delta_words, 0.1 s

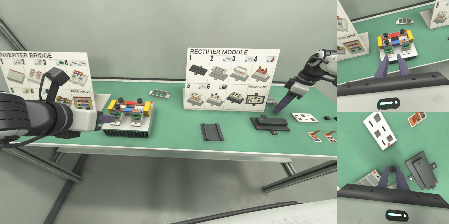R 567 448 436, 0 100 0, -70 0 -71, 24. L -217 324 271, 9 77 64, 99 0 -14, 32. Base. Camera 473, 0 73 68, 100 0 0

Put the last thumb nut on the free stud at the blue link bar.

R left 2 up 25 ccw 1 close 12 B500500500
